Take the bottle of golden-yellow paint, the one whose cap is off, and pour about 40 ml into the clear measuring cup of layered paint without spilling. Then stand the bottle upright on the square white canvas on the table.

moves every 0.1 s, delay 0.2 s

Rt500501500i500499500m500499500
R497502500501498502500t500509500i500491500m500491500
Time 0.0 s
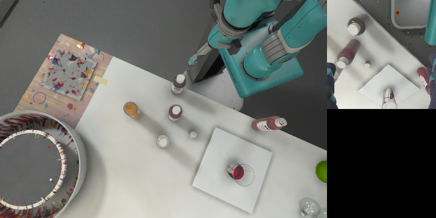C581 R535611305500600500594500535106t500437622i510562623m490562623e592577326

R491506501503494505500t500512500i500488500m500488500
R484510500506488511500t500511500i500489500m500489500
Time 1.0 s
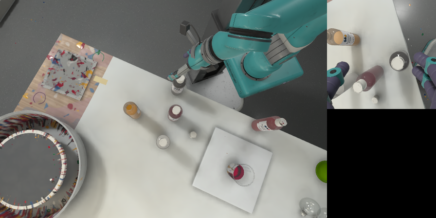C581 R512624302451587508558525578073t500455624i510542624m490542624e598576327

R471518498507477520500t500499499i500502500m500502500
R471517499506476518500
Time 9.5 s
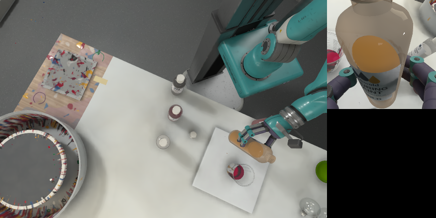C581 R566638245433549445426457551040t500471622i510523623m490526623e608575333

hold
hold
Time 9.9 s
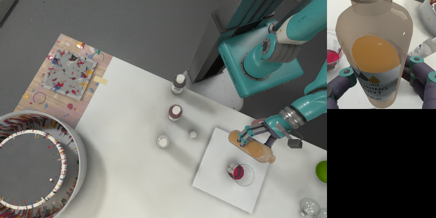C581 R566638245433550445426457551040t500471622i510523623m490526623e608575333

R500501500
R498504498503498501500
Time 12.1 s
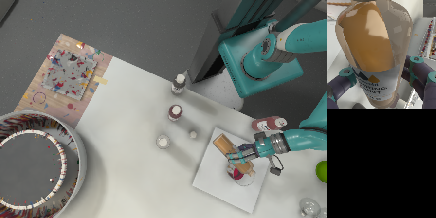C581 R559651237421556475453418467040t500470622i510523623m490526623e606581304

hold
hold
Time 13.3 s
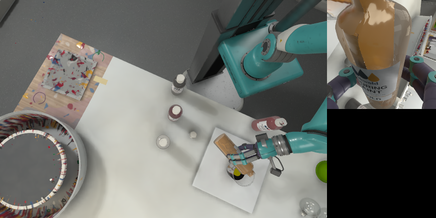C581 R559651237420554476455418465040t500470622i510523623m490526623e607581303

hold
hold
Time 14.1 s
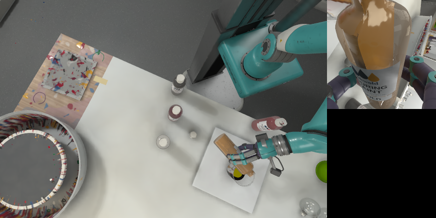C581 R559651237420554476455418465040t500470622i510523623m490526623e607581303

hold
hold
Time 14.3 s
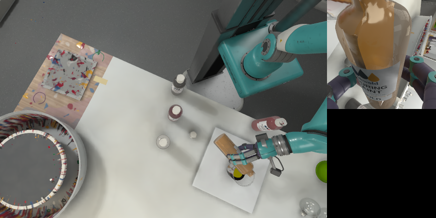C581 R559651237420554476455418465040t500470622i510523623m490526623e607581303

hold
R500499500502500501500
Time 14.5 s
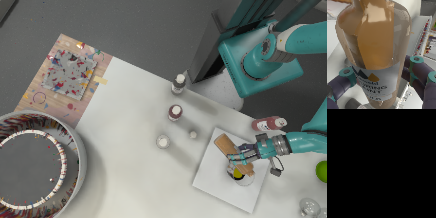C581 R559651237420554476455418465040t500470622i510523623m490526623e607581303

R500498499503500502500
hold
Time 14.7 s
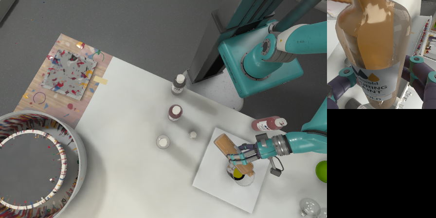C581 R559651237419554477455418464040t500470622i510523623m490526623e607581303

hold
hold
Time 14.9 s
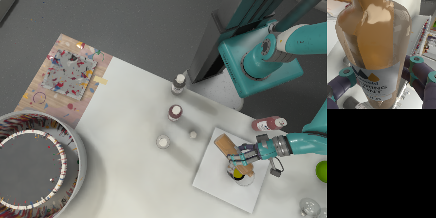C581 R559651237419554478456418463040t500470622i510523623m490526623e607581303

hold
hold
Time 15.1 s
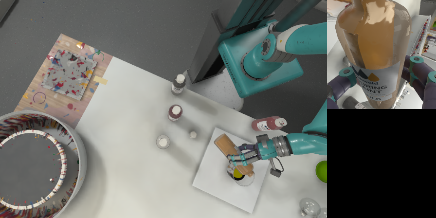C581 R559651237419554478456418463040t500470622i510523623m490526623e607581303

hold
hold
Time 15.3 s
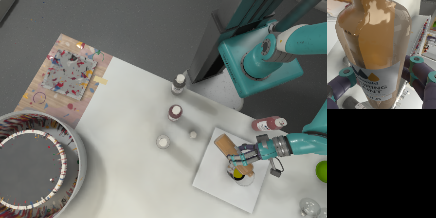C581 R559651237419554478456418463040t500470622i510523623m490526623e607581303

hold
hold
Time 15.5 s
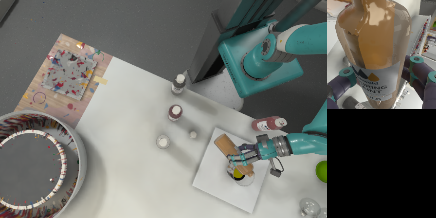C581 R559651237419554478456418463040t500470622i510523623m490526623e607581303

hold
hold
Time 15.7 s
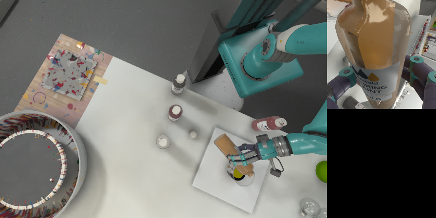C581 R559651237419554478456418463040t500470622i510523623m490526623e607581303

hold
hold
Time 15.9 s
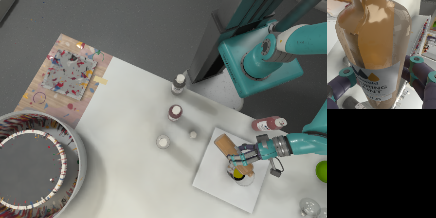C581 R559651237419554478456418463040t500470622i510523623m490526623e607581303

hold
hold
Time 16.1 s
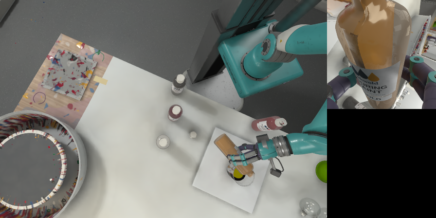C581 R559651237419554478456418463040t500470622i510523623m490526623e607581303

hold
hold
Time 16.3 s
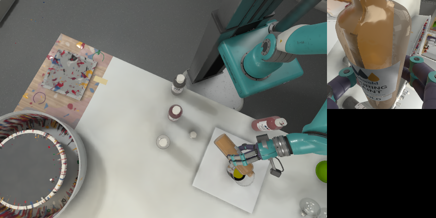C581 R559651237419554478456418463040t500470622i510523623m490526623e607581303

hold
hold
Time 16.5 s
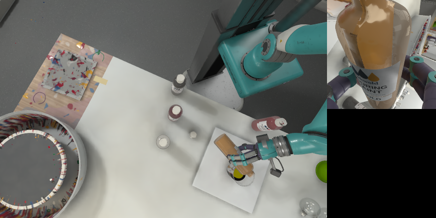C581 R559651237419554478456418463040t500470622i510523623m490526623e607581303

hold
hold
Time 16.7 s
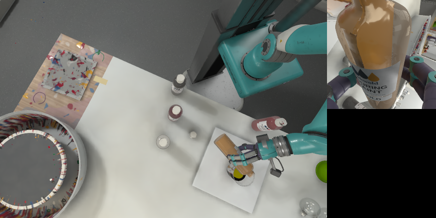C581 R559651237419554478456418463040t500470622i510523623m490526623e607581303

hold
hold
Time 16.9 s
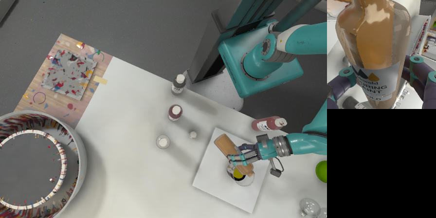C581 R559651237419554478456418463040t500470622i510523623m490526623e607581303

R500500501499500499500
R500501501496500497500
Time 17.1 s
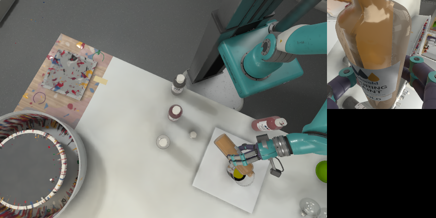C581 R559651237419554478456418463040t500470622i510523623m490526623e607581303

R499503501492500494500
R499505502488500491500
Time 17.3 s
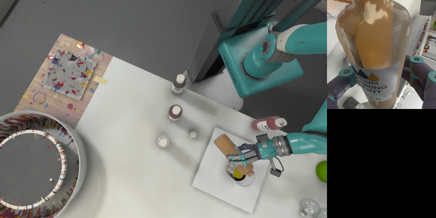C581 R559651237419554477455418464040t500470622i510523623m490526623e607581303

R499505502487500491500
R500504501488500492500
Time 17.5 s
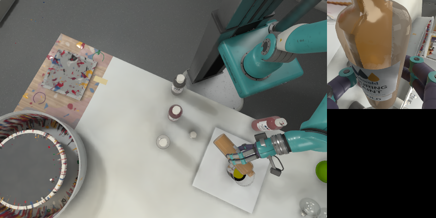C581 R559652237422557473451418469040t500470622i510523623m490526623e606581305

R501502500493500495500
hold
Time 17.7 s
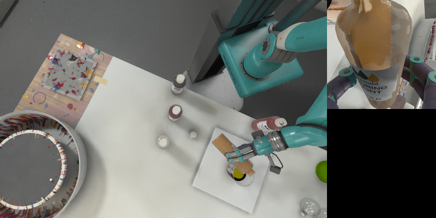C581 R559653237427559466445419479040t500470622i510523623m490526623e606579308

R500500500
hold
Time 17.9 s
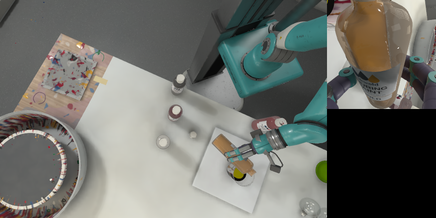C581 R559653237428560465443420481040t500470622i510523623m490526623e605579309

hold
hold
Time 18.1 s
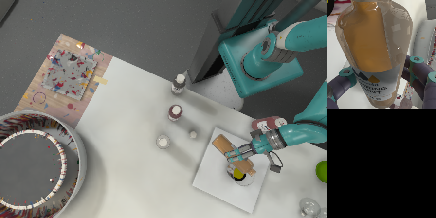C581 R559653237428560465443420481040t500470622i510523623m490526623e605579309

R500500500499500499500
R500501500496500497500
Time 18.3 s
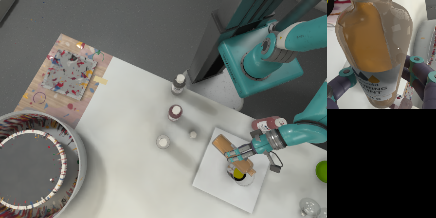C581 R559653237428560465443420481040t500470622i510523623m490526623e605579309

R500501500492500495500
R500502501488500492500
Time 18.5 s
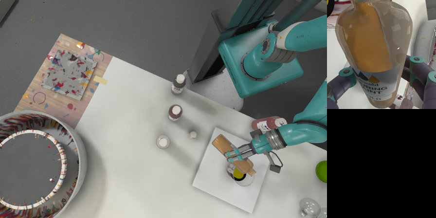C581 R559654237428560464442420482040t500470622i510523623m490526623e605579309

R499502502486500490500
R499500503485500489500
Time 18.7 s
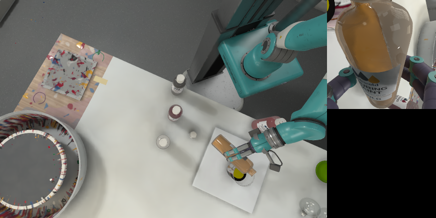C581 R559654237432561458437423490040t500470622i510523623m490526623e605578311

R501498503485500489500
R507496502485501489500
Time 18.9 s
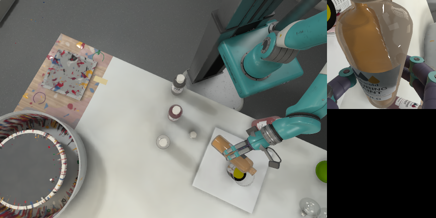C581 R559655237436561453433426496040t500470622i510523623m490526623e605578313

R512495500486502489500
R517493498486504489500
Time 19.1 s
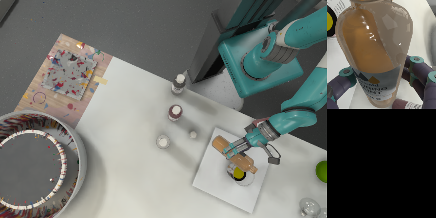C581 R560654238442560445425434507040t500470622i510523623m490526623e605577318

R520492497486506489500
R521492497486507490500
